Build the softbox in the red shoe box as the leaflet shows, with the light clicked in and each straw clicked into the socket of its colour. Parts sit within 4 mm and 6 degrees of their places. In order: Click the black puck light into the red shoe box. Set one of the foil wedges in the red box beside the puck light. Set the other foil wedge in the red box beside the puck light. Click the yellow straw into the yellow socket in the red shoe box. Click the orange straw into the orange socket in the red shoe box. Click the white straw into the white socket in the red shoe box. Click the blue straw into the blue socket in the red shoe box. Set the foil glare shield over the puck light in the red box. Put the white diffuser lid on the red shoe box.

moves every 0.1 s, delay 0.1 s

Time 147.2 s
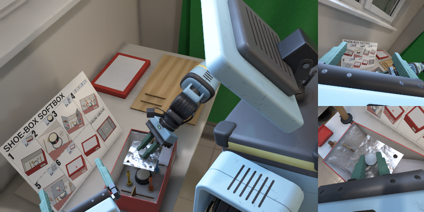C544 R483723424438569464450501587026e565668502 L455635344454506589586476546110e502705283

R499519498
R500511500500500500500
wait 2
R500500500
hold
R501501500
R501502500501500500500
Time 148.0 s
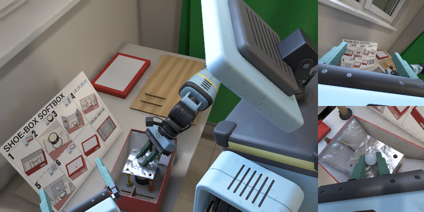C544 R483729423438569463450501587026e566672501 L455635344454506589586476546110e502705283

R501504500
R501505499
R500506500
R500505500e499500499
R500505500
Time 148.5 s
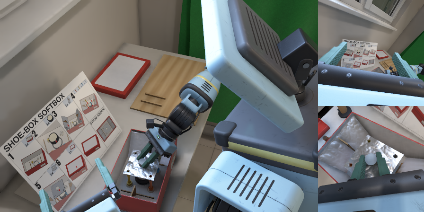C544 R483731423438569464450500587026e566674500 L455635344454506589586476546110e502705283

R500505500
R500507500
R500506500
R500506500
R500505500
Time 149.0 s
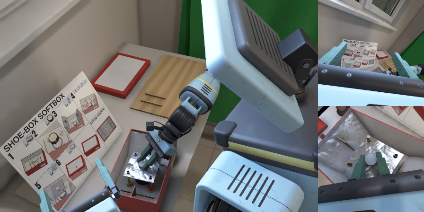C544 R483734423438569464450500587026e566675499 L455635344454506589586476546110e502705283

R500500500
hold
hold
R500500501
hold
hold
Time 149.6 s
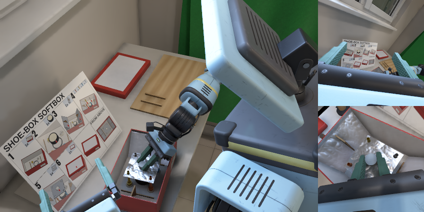C544 R483734423438569464450500587026e566676499 L455635344454506589586476546110e502705283

R500500500500500500516
hold
hold
hold
R500497500
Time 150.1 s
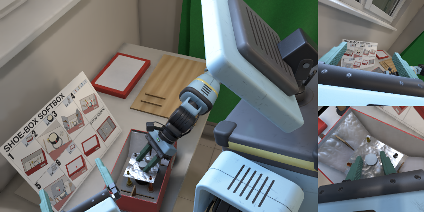C544 R483734423438569464450500587042e566676500 L455635344454506589586476546110e502705283

R501490501
R502480503
R503470506
R500466512e503470510
R495472520
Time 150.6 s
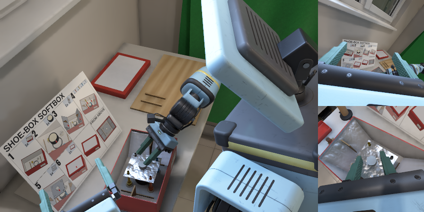C544 R484722426437569464450500587042e567667503 L455635344454506589586476546110e502705283

R491482524
R491491521
R494497514
R497500507
hold
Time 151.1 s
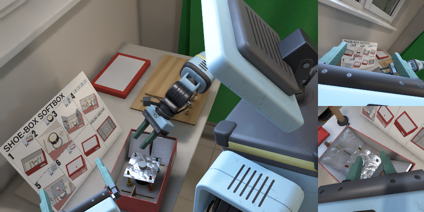C544 R480717435438569464450500587042e569660506 L455635344454506589586476546110e502705283

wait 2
B500499500
B501497502
B502494503
B502491505
B503487506
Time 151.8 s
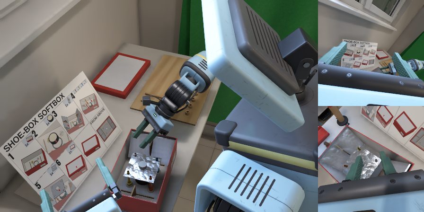C544 R480717436438569464449500586042e569660508 L456635345454506588585476546110e503705285

B503484507
B504482509
B505480510
B506478511
B506475512
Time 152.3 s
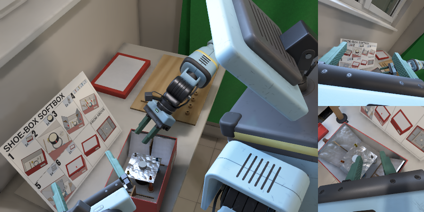C544 R482717442439569462447500585042e569660517 L461635350451506587584476549110e511705292

B506472514
B507470515
B508469516
B508467516
B508466517
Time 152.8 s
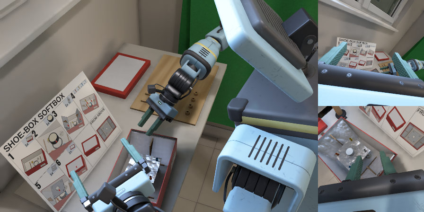C544 R485717452441569458442500581042e567660532 L469635358446506584581476554110e522705303

B509464518
B509463518
B509462519
B510462519
B510461519
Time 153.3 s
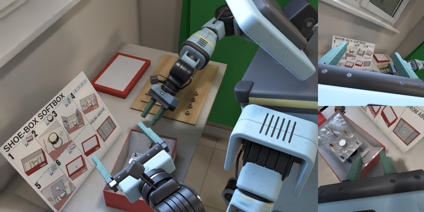C544 R488717464444569454436500577042e564660550 L478635369440506580577476559110e535705319

B510461519
B510461520
B509462519
B509462519
B509462519
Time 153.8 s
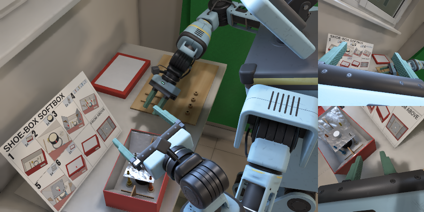C544 R489717477448569450431500572042e559660568 L487635382434506575572476565110e548705336

B509463518
B509464517
B509466517
B508468517
B507469516
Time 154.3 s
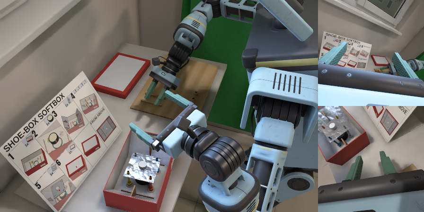C544 R490717489451569447426500567042e554660584 L494635394429506571568476570110e558705352

B507471514
B507473513
B506475512
B505478511
B504481510
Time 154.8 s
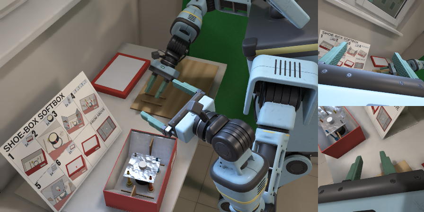C544 R490717498454569444423500564042e549660596 L499635404426506567564476573110e564705364

B504483509
B504485507
B503488505
B502492504
B501495503
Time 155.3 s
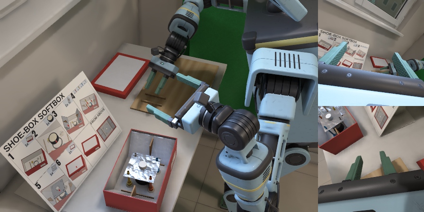C544 R490717504456569443421500561042e546660602 L501635410424506565562476575110e568705371

hold
hold
hold
R497502511500504500494 L494507508499499499484
R494504525500509500488 L487515518498499498469
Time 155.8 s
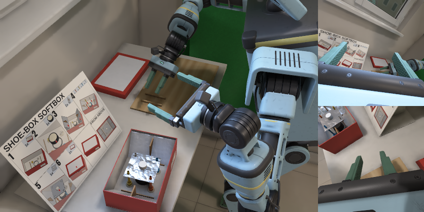C544 R490717504456569443421500562042e547660604 L501635410424506564561476575110e568705371

R490506538500513499500 L481522527497498497500
R487507547500516499494e518506521 L477528533497498497474
R487508551500518499500e520505521 L475531535497498497500
R488509552500518499494e520507519 L474531536496497496482
R487508552500519499500e520506517 L474531536496497496500
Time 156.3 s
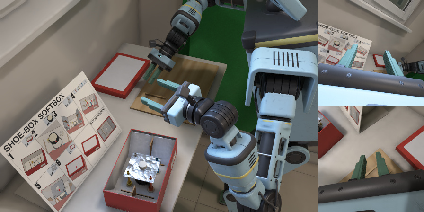C544 R484721527443570458441501581019e557664615 L489649426422514561557477579056e568706372

R487510553500519499494e518506515 L474532536496497496483
R486508553501518499500 L474531537496497496500e479500507
R488510553501518498496 L473532537496497496483e474503513
R487507553500519499500 L474529538496497496500e470506519
R488509553500519499494 L475530539496497496482
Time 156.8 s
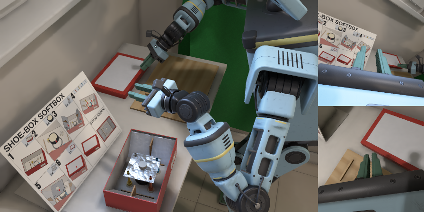C544 R477725556433572480473501596007e566666622 L475666446420525555551479583016e556707377

R488508554501518499500 L475528539496497496500
R489509553501518499500 L475528540495497495500
R489508553500519499500e506502503 L476527542495496495500
R489509553500519499500e503501502 L478525543495496495500
R489508553501518499500e501502500 L479524544494497495500
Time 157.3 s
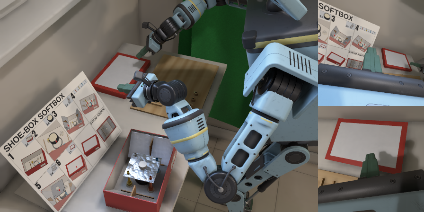C544 R471730586432573504508501600000e570668624 L461682469420536548545482588000e540712398

R490509551501518499500e499503499 L479524543494497495500
R491507543500515500500e498502498 L482520539495496495500e479498537
R494508533500512499500 L485518537496497495500e472481516
R495508525500509500500 L486515537496497496500e462462501
R497514514501505500500 L484519539495496495500e460457508
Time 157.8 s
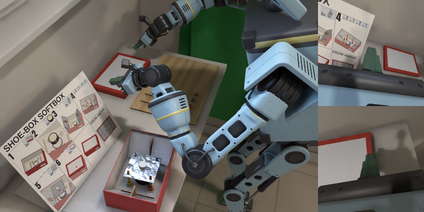C544 R466734609437574523536501593000e569670623 L451693491421547539538487592000e524705412

R499516506 L482521542494496494500e465463526
R500508502500501500500 L482519546494496494500e473472541
L483520547494496494500e481479549
L484522546494496494500e486480552
L486526544495497494500e488476549
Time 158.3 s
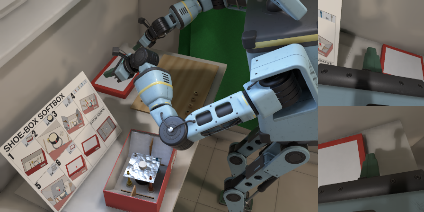C544 R466739612438574526539500592000e568672622 L442704515424559527530494595000e511690434

L487531540496497494500e491474546
L488536533496497495500e496476543
L491539525497498496500e501481538
L494540518498499497500e504487532
L496542512499499498500e506493528
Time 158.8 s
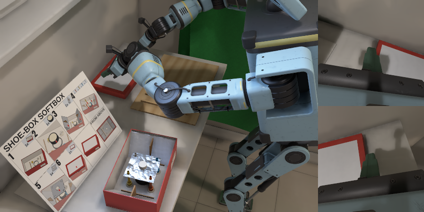C544 R466739612438574526539500592000e568671622 L435723533428567518525500597000e510679456

L498541507e507499523
L499531503e506501516
L500520501e505501510
L501510500e502501505
Le500501502
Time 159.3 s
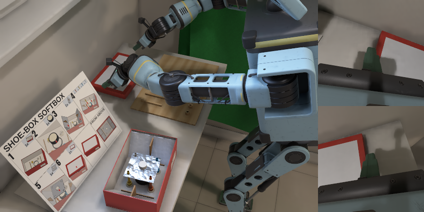C544 R466739612438574526539500592000e568671622 L434739536429568518524500597000e513679464

hold
hold
R500508499 L500503499499503498500
R499515498 L499505499498506496500
R499517498500499500500 L498507499498508495500
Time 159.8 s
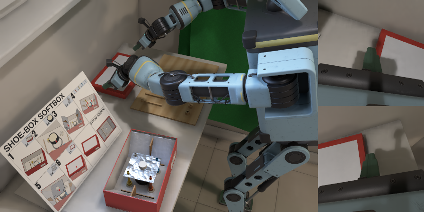C544 R466742612438574526539500592000e568673621 L435740536431570519527500596000e512679464

R499516499 L499508499499509495500
R500517500 L500513499499506496500
R500514499 L501517500499503498500
R499509497 L502515503
R498504496 L501510504
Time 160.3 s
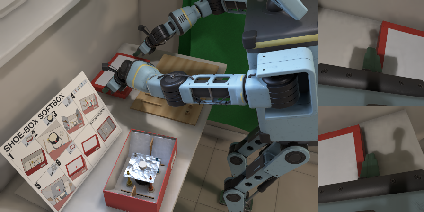C544 R466750611438574525538500593000e566678618 L434747536438575524537500593000e514681466

R498501494 L502505506
R498501495 L503502506
R499500496
hold
hold
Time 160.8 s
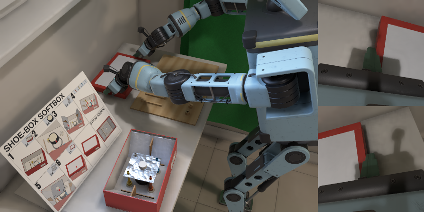C544 R465750609438574526538500592000e566678617 L435749537438574524537501593000e516682469

hold
hold
hold
L501500503
hold
